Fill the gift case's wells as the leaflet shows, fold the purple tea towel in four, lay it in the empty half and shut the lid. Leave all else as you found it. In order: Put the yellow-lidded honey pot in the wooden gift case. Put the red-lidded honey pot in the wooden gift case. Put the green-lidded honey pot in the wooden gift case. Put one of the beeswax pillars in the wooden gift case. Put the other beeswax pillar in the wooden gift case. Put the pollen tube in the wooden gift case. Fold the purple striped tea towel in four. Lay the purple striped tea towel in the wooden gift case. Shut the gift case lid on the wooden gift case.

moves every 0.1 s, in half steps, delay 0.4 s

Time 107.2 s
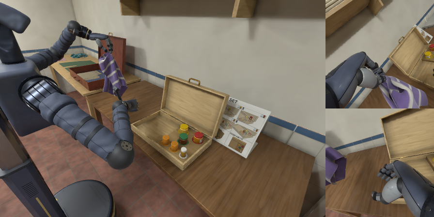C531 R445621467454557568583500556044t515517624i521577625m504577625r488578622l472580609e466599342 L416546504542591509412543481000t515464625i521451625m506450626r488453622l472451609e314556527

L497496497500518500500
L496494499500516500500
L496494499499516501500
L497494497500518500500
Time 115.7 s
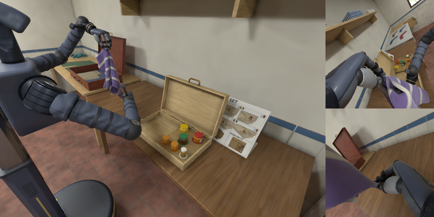C531 R426625508423534554558500582000t512545624i522549625m503552626r488547622l472550609e467606385 L413541501538591481418542540000t515464625i521451625m506450626r488453622l472451609e319562527

R521456473497504466500e520472483 Lt504465483i497519491
R521456473497504466500e521468487 Lt503474489i499510496m499504497r499496500l499496500
R519456474498504465500e520468488 Lt501493496i500493500m498491499r500490500l499489501e494494500
R518456473498504465500 Lt500507499i500484501m499488500r499479502l499482501
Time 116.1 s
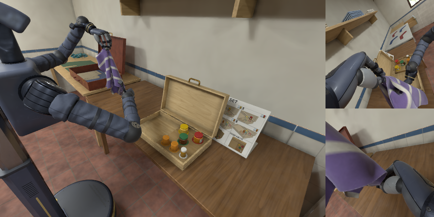C531 R429619505431547555559491580000t512545624i522549625m503552626r488547622l472549609e467606381 L413541501538591481418542540000t515464625i521451625m506450626r488453622l472451609e319562527

R518456473497504466500 Lt500511500i499483501m499485500r500484501l500487500
R518456473497504466500 Lt500513501i499485499m500489500r500491499l501495499
R518458473498504465500 L499500501t500502500i499498499m500497499r501501498l501499499
R519460474498504465500 L493496507494494500500t500506500i500494499m500493500r501494499l501491499
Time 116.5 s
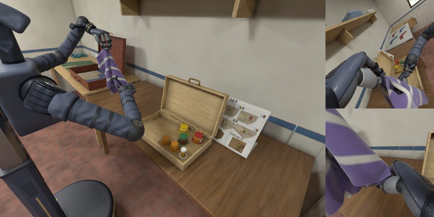C531 R433611500446562556558479579000t512546624i523549625m503552626r488547622l472549609e471600377 L413541501538591481418542540000t515464625i522451625m505449626r487451622l472449609e319561527

R518456476497504466500 L483492514489488500500t500510500i500490500m500490500r500490500l500488500
R510448479495502465500 L472490520484482502500r500489500l500488500
R503438486497502466500 L465488527482478502500
R490422502498504470500e511450544 L461486532477474500500
